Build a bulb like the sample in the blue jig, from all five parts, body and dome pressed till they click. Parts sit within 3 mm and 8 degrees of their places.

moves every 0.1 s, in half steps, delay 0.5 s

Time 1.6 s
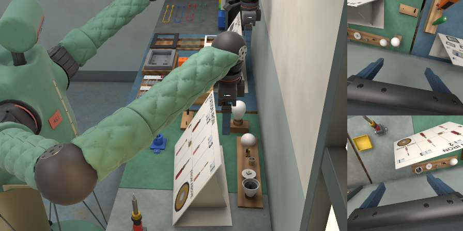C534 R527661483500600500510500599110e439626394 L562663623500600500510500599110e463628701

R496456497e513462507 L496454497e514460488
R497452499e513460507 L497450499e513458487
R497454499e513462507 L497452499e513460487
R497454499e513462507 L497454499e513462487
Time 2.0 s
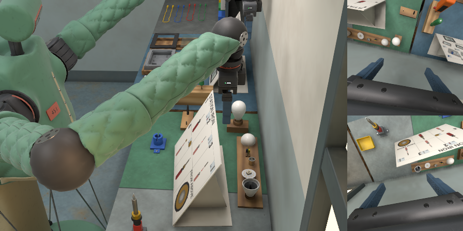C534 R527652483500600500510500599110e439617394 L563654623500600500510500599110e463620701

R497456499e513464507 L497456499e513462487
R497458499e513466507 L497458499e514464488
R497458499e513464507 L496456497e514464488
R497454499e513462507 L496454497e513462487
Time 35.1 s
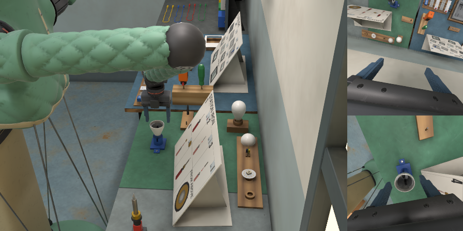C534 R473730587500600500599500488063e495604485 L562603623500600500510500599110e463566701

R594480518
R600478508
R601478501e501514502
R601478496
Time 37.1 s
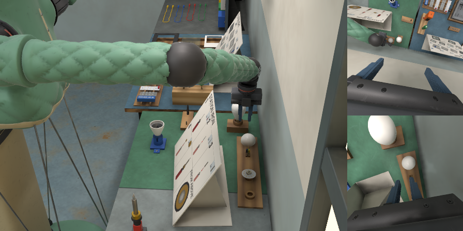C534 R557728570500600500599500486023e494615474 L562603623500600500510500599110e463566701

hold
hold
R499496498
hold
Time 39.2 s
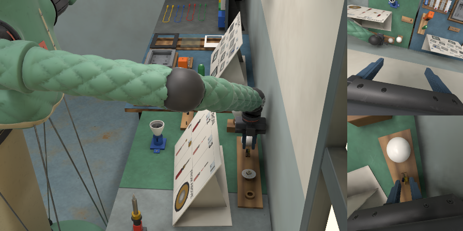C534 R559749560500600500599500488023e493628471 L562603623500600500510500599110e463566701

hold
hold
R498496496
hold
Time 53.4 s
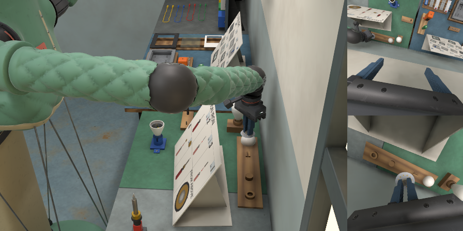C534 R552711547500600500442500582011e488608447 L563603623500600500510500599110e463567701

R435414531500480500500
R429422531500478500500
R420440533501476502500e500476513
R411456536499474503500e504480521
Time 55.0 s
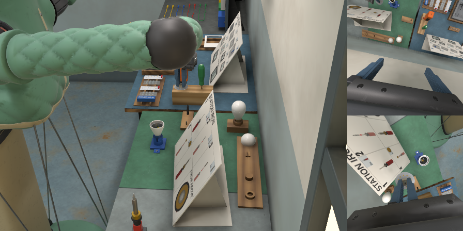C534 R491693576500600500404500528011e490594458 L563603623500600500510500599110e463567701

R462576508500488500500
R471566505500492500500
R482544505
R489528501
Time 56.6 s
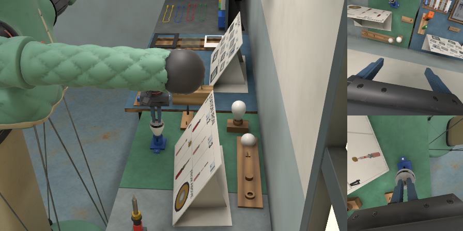C534 R471731583500600500400500508011e494618473 L562603623500600500510500599110e463567701

R497508499
R497504499
hold
hold
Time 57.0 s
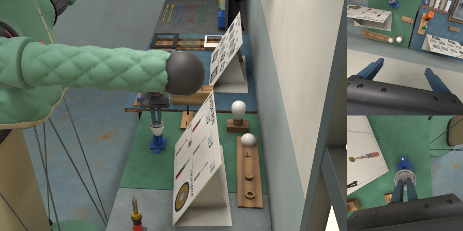C534 R471734583500600500400500508011e494620474 L562603623500600500510500599110e463567701

R499498498500500500511
hold
hold
hold
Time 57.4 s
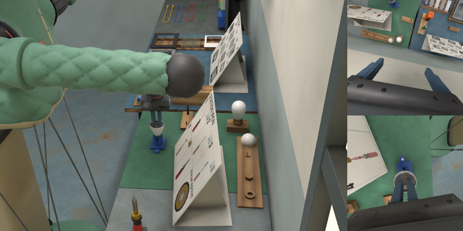C534 R471735583500600500400500508011e494621474 L562603623500600500510500599110e463567701

hold
hold
R497488499
R498478501502502499500
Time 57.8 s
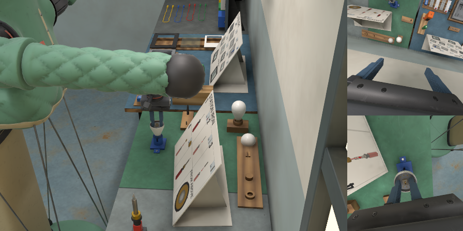C534 R471735583500600500400500508022e494621474 L562603623500600500510500599110e463567701

R505466506502504499500
R516460514500508500540
R532460529500514500540
R548462543500520500540
R564472555500526500527
R572480562500530500500
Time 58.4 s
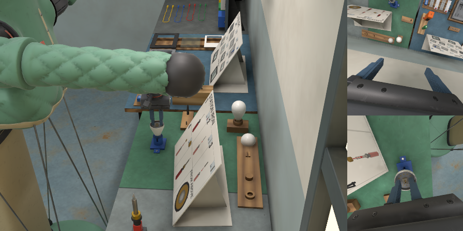C534 R472731584500600500400500509022e494619473 L562603623500600500510500599110e463567701

R578486562500534500500
R581486553499536498500
R583482541501536497500
R584476525502536499500
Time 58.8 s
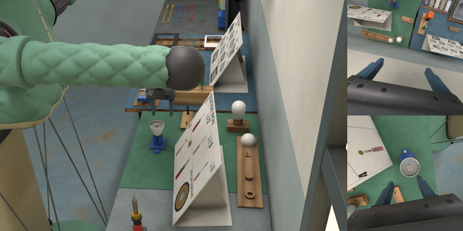C534 R480724591500600500402500521076e495616479 L562603623500600500510500599110e463567701

R583472505502536499500e500502513
R585468491501538497500
R581466475499536498500
R580464462500534500500
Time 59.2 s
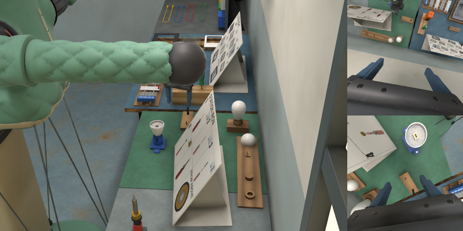C534 R498722604500600499411500545076e496618488 L563603623500600500510500599110e463567701

R578460450502536499500
R578460441502536499500
R574466438500536500500
R571474437499536498500
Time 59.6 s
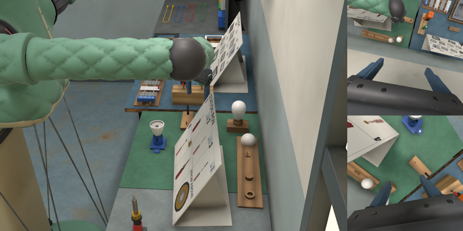C534 R517716605500600500427500568076e496615487 L562603623500600500510500599110e463566701

R566486444499536498500
R563498448500536500500e501514497 Le513506487
R554520461500536500500
R548538471499536498500
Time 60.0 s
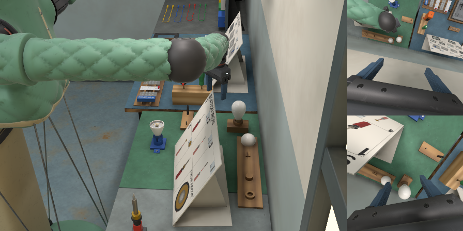C534 R535708594499600500448499585076e495612478 L562603623500600500510500599110e463566701

R540560482499534498500
R535578489500534500500
R525586496502530499500
R518590500501524497500
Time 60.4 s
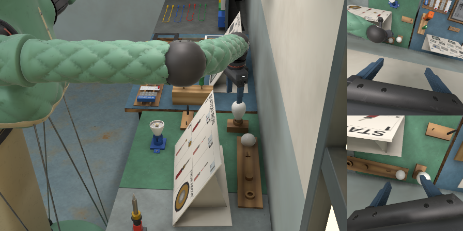C534 R550707582500600500474500597076e494613474 L562603623500600500510500599110e463566701

R510580502499516498500
R505568502499512498500
R503546501501508497500
R498526501
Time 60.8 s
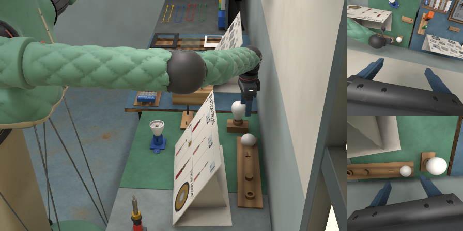C534 R559722579499600500500500600076e495624478 L562603623500600500510500599110e463566701

R497510499
R496502497500500500500
hold
hold
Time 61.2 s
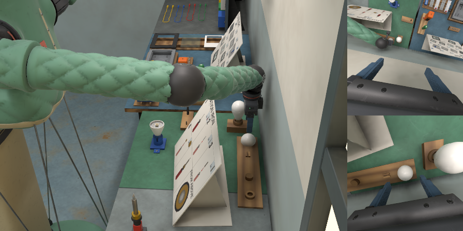C534 R562740579500600500513500599076e494634483 L562603623500600500510500599110e463566701

R499502498
R499508498
R499518498
R498526496
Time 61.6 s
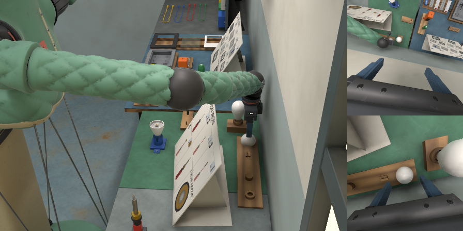C534 R562742579500600500513500599076e494635484 L562603623500600500510500599110e463566701

R498534496
R498534496
R498530496
R499522498
R497512499
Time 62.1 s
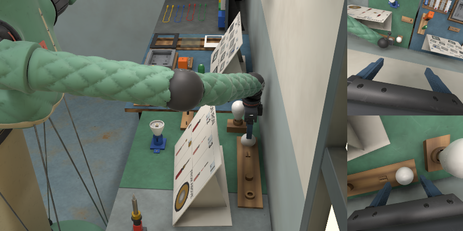C534 R562746579500600500513500599076e493638485 L562603623500600500510500599110e463566701

R497506499
hold
hold
R497496499500500500476
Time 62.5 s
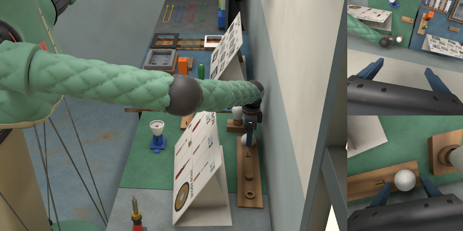C534 R563754579500600500513500599076e492643487 L562603623500600500510500599110e463566701

hold
hold
hold
hold
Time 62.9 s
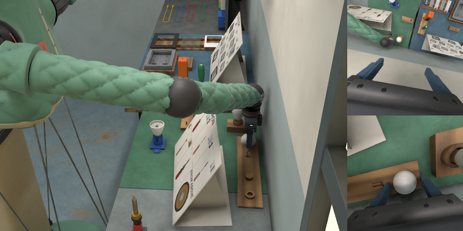C534 R563755579500600500513500599076e492644487 L562603623500600500510500599110e463566701

hold
hold
R496496497500500500497
hold
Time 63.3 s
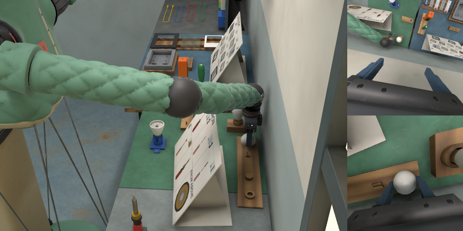C534 R563755579500600500513500599055e492644487 L562603623500600500510500599110e463566701

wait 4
R496486497e501502520
R494470496e502492513
R493448495
R490430494
R485414492
R480396492
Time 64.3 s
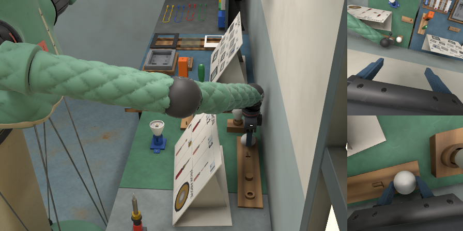C534 R562755579499600500513500599054e493643487 L562603623500600500510500599110e463566701

R479392490
R479388488
R478388491500500500500
R476390492e502444486
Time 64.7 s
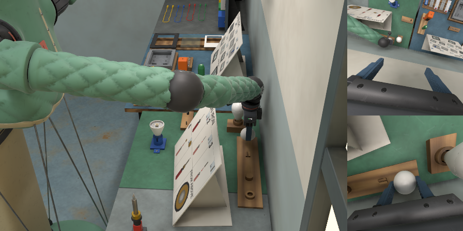C534 R561744578500600500513500599054e494633481 L562603623500600500510500599110e463566701

R473390491e499442489
R470394493
R463398498
R455402500
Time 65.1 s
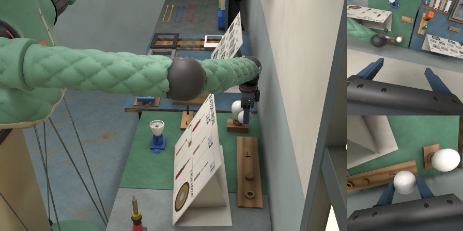C534 R557720576500600500513500599054e494618473 L562603623500600500510500599110e463566701

R442414509
R432426516
R421446522
R412468526e500482513
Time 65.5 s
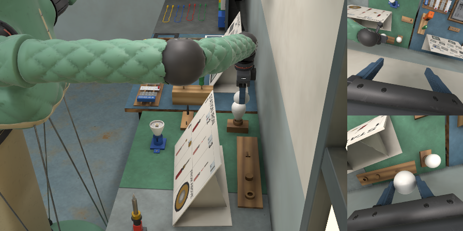C534 R550694575501600500513500599054e493603466 L562603623500600500510500599110e463566701

R403492529e502490517
R401514525e505506518
R400532519e507520519
R407544511e508526516
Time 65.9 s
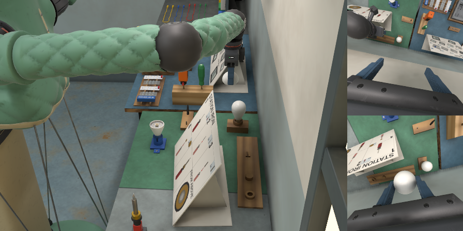C534 R538680578501600500513500599054e491593463 L562603623500600500510500599110e463566701

R409556506
R409562501
R412566495
R416570493
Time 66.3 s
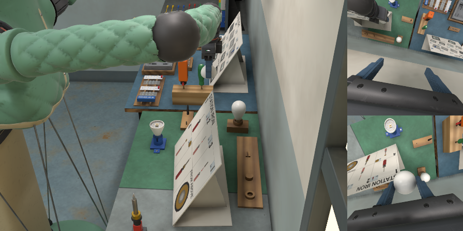C534 R515681585501600500513500599054e491590465 L562603623500600500510500599110e463566701

R418572492e508546516
R421574490e508548516
R428576489e507554514
R437576491e506558517
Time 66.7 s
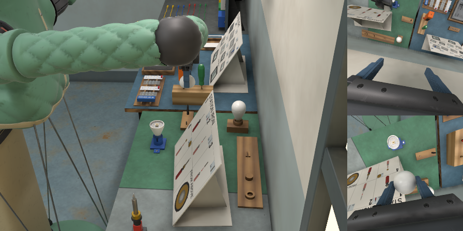C534 R498693585500600500513500599054e492596466 L562603623500600500510500599110e463566701

R450572494e505556520
R466558495
R478544496
R487528497
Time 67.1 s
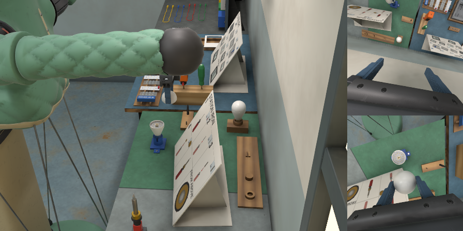C534 R481710584500600500513500599054e493605469 L562603623500600500510500599110e463566701

R495510498
hold
hold
R498500496500500500490
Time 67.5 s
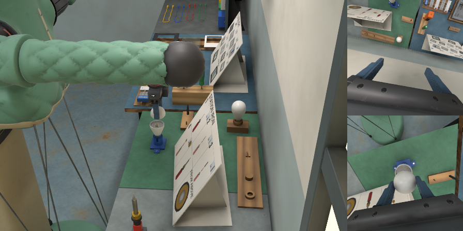C534 R471726583500600500513500599054e494614472 L562603623500600500510500599110e463566701

R498502496
R497508499
R497512499
R499514498
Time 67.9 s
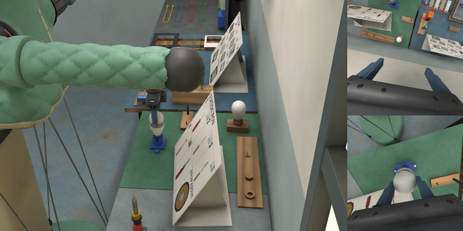C534 R471728583500600500513500599056e494616473 L562603623500600500510500599110e463566701

R499516498
R496518497
R496516497
R497512499
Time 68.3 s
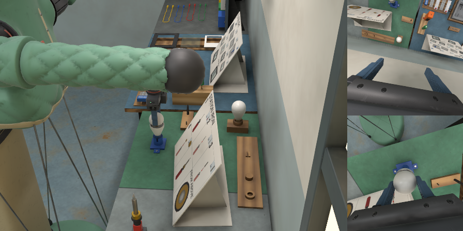C534 R471730583500600500513500599056e494617473 L562603623500600500510500599110e463566701

R497516499
R498518496
R498518496
hold
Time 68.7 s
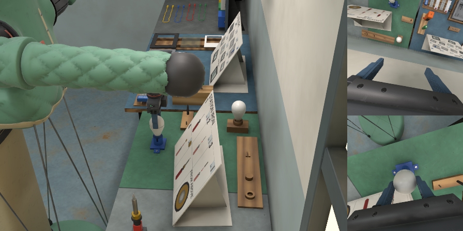C534 R471733583500600500513500599056e494619473 L562603623500600500510500599110e463566701

hold
R496516497
R496512497
R496504497
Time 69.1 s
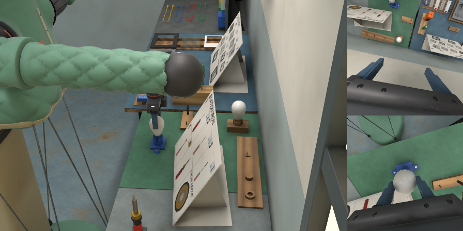C534 R471733583500600500513500599056e494620473 L562603623500600500510500599110e463566701

R496494497
R496486497
R496480497
R496482497
R497486499
hold
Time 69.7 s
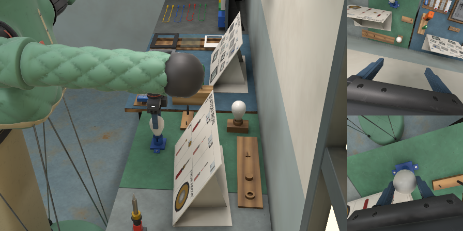C534 R471733583500600500513500599056e494620473 L563603623500600500510500599110e463566701

hold
hold
hold
hold
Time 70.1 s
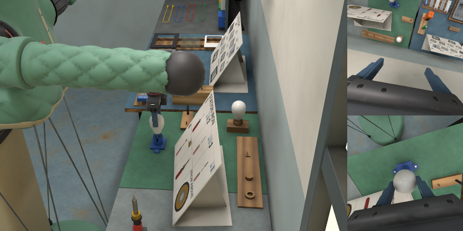C534 R471730582500600500513500599056e494618473 L562603623500600500510500599110e463566701

R496500497
R496504497
R497508499
R497508499
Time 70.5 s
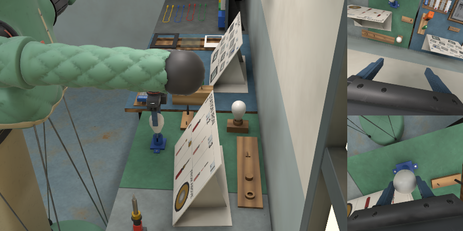C534 R471730583500600500513500599056e494618473 L563603623500600500510500599110e463566701

R497508499
R496506497
R496502497500500500518
hold
